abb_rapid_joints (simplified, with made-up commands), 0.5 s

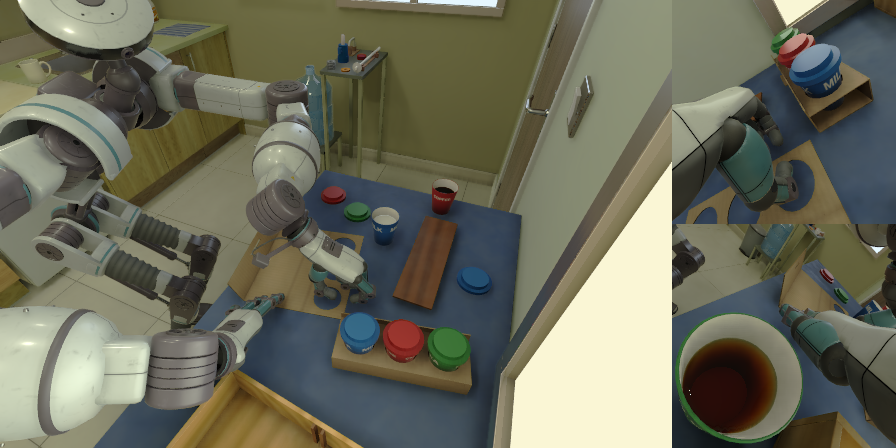R joints 70 100 -47 106 134 -62 -86, 537 -536 -18, 10 1 -99, 20 98 3, 35, tips 73 128 92, 38 177 120, 6 191 124. L joints 124 -12 -90 78 48 -83 80, 713 -412 9, 7 -1 -100, -97 21 -7, 14, tips 24 -34 133, 26 -83 135, 8 -54 93. Torso joints 284. Camera 725 -859 631, -4 74 -67, 100 3 -3
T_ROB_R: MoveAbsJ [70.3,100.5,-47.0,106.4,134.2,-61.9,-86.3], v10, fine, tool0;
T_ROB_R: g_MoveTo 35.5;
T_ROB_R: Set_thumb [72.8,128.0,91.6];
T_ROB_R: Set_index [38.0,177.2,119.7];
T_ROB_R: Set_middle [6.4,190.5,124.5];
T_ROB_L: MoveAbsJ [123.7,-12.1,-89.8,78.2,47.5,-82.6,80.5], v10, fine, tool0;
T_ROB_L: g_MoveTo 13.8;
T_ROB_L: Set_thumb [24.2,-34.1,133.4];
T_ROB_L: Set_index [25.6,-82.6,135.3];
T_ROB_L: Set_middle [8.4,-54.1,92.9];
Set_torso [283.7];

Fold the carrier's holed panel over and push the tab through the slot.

T_ROB_R: MoveAbsJ [68.6,99.3,-44.6,107.8,126.3,-62.9,-80.3], v20, fine, tool0;
T_ROB_R: g_MoveTo 20.8;
T_ROB_R: Set_thumb [72.0,128.0,91.3];
T_ROB_R: Set_index [38.8,176.1,121.3];
T_ROB_R: Set_middle [7.1,167.4,145.6];
T_ROB_L: MoveAbsJ [122.5,-12.5,-90.5,77.3,46.6,-81.9,80.5], v30, fine, tool0;
T_ROB_L: g_MoveTo 14.2;
T_ROB_L: Set_thumb [23.9,-33.8,132.9];
T_ROB_L: Set_index [25.8,-82.8,134.9];
T_ROB_L: Set_middle [8.4,-54.2,92.9];
